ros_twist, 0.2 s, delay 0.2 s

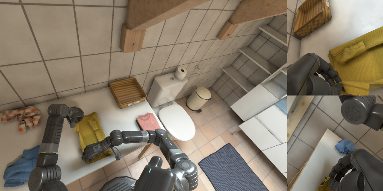R 359 132 39, 0 36 -93, 3 93 36, 0, tips 15 42 123, 21 57 125, 4 56 125, -12 52 122, -28 54 110. L 610 130 84, 2 17 -99, -31 94 15, 0, tips 16 -41 123, 21 -55 125, 4 -55 124, -13 -51 122, -27 -53 109. Base. Camera 108 147 994, 45 -46 -76, -48 -85 23

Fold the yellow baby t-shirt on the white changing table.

right_twist: {linear: {x: -0.001, y: -0.025, z: -0.005}, angular: {x: 0.26, y: 0.01, z: 0.00}}
right_gripper: {position: 0.000}
right_thumb: {thumb_x: 0.000, thumb_y: 0.000, thumb_z: 0.000}
right_index: {index_x: 0.000, index_y: 0.000, index_z: 0.000}
right_middle: {middle_x: 0.000, middle_y: 0.000, middle_z: 0.000}
right_ring: {ring_x: 0.000, ring_y: 0.000, ring_z: 0.000}
right_little: {little_x: 0.000, little_y: 0.000, little_z: 0.000}
left_twist: {linear: {x: -0.002, y: -0.080, z: -0.027}, angular: {x: 0.22, y: 0.03, z: 0.00}}
left_gripper: {position: 0.000}
left_thumb: {thumb_x: 0.000, thumb_y: 0.000, thumb_z: 0.000}
left_index: {index_x: 0.000, index_y: 0.000, index_z: 0.000}
left_middle: {middle_x: 0.000, middle_y: 0.000, middle_z: 0.000}
left_ring: {ring_x: 0.000, ring_y: 0.000, ring_z: 0.000}
left_little: {little_x: 0.000, little_y: 0.000, little_z: 0.000}
cmd_vel: {linear: {x: 0.000, y: 0.000}, angular: {z: 0.00}}
